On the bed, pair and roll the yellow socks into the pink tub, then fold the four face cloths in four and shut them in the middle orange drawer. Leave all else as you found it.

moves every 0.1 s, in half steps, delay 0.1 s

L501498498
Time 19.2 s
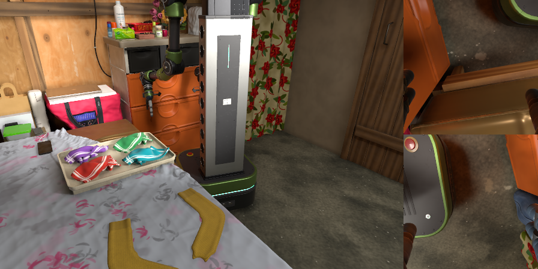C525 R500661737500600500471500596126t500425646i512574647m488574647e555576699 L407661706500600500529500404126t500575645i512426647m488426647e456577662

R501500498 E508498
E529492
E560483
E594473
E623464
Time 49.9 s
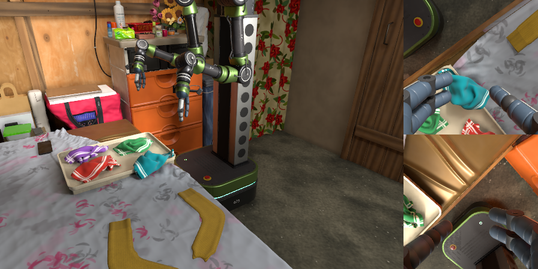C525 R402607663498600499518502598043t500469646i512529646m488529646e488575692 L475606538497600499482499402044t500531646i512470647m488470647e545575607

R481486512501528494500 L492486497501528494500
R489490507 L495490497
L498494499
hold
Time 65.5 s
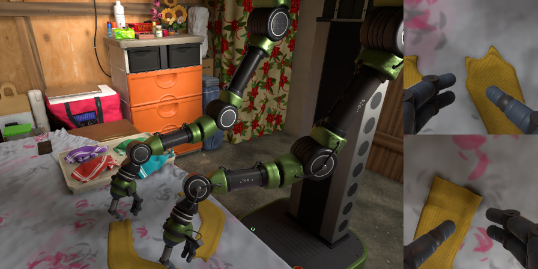C525 R430668447500600500572500569035t500473645i512526646m488526646e515592501 L481668396500600500429500429035t500527645i512474647m488475646e577597425

R494532499 L494532494
R496524500499504502500 L496526495
hold
hold
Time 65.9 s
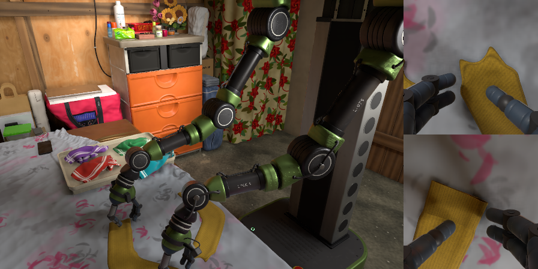C525 R429673447500600500574500568035t500473645i512526646m488526646e513590500 L480673395500600500429500430035t500527645i512474647m488475646e575596424

R502502501
hold
hold
hold
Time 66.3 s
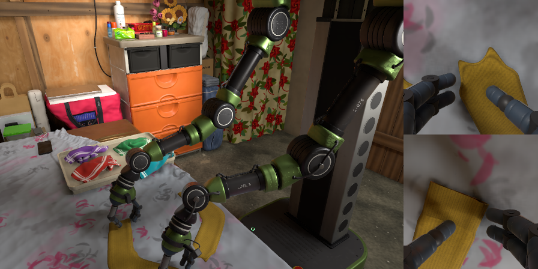C525 R429674447499600500574501567035t500473645i512526646m488526646e513590500 L480674395500600500429500430035t500527645i512474647m488475646e574596424

L503500499
R502500501 L503502499
R502504501
R502506501 L500502500
R500506500 L500502500
R500506500 L500502500
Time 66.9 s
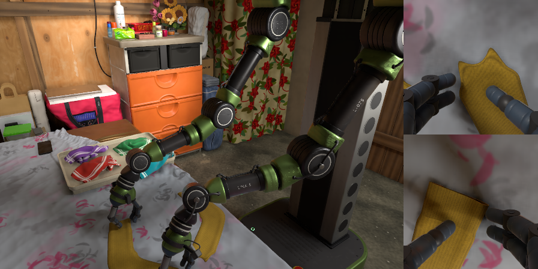C525 R429675447499600500574501567035t500473645i512526646m488526646e513590500 L480674395500600500429500430035t500527645i512474647m488475646e574596424

L502502501
R503502499
hold
hold
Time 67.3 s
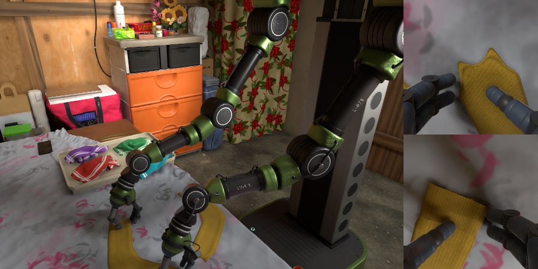C525 R429676447499600500574501567035t500473645i512526646m488526646e512590499 L480675395500600500429500430035t500527645i512474647m488475646e574596424

R502498501
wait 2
R502500501 L501500498
R502504501 L500502500
R502506501 L500504500
R502506501
R502506501
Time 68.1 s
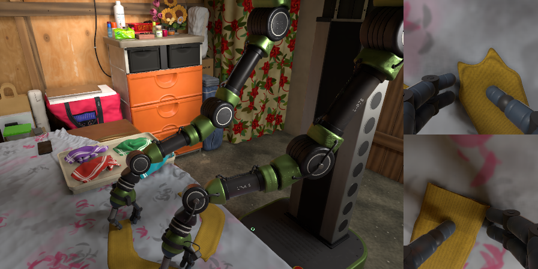C525 R429676447499600500574501567035t500474645i512526646m488526646e512589499 L480675395500600500429500430035t500527645i512474647m488475646e574595424

Rt500499501 L503502499
hold
Rt500498501 L503504499
R503504502
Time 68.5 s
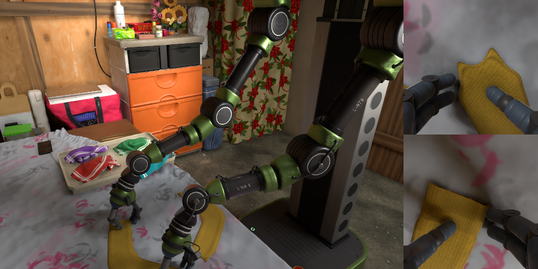C525 R428676446499600499574501567034t500474645i512526646m488526646e512589499 L480676395500600500429500430035t500527645i512474647m488475646e574595424

Rt500497501 L500502500
L500502500
Rt500496501 L502504501t500501501
hold
L502504501
hold
